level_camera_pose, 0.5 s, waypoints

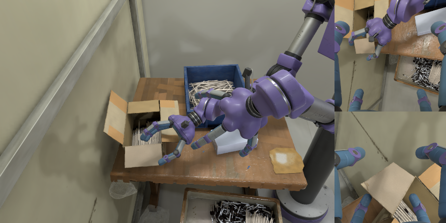R -92 786 666, -82 35 -45, -41 17 90, 135, tips 0 -77 179, 78 0 179, 0 78 179, -78 0 179. L 134 568 571, -32 80 50, 75 -11 65, 195, tips 0 110 179, 110 0 179, 0 -110 179, -110 0 179. Camera 1710, -4 66 75, 100 5 0
R477697416418535455459517590135t500500500i500500500m500500500r500500500 L533642393468580550575489565195t500500500i500500500m500500500r500500500

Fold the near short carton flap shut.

R471682415415545473475510596136r500499499
